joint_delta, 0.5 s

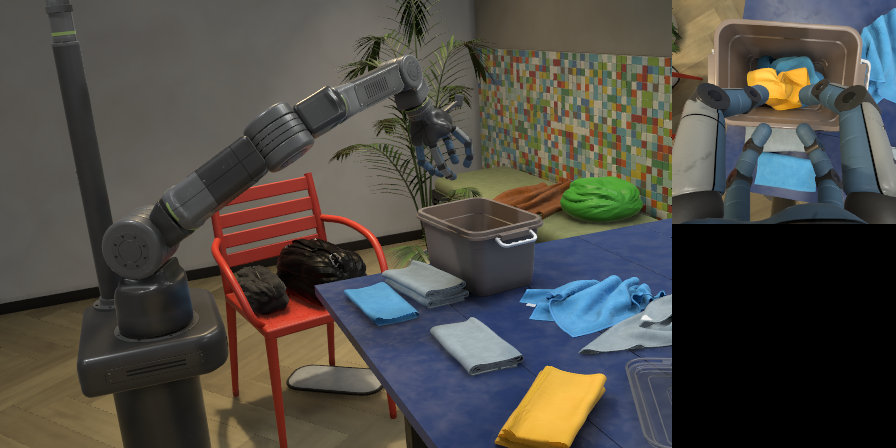R joints -156 -57 -101 61 111 -71 -18, 714 137 1030, 47 9 -88, -47 -81 -34, 46, tips 0 -31 147, 30 0 147, 0 31 147, -31 0 146. Camera 44 -1432 1400, 23 93 -27, 96 -26 -10

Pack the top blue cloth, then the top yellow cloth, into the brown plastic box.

done
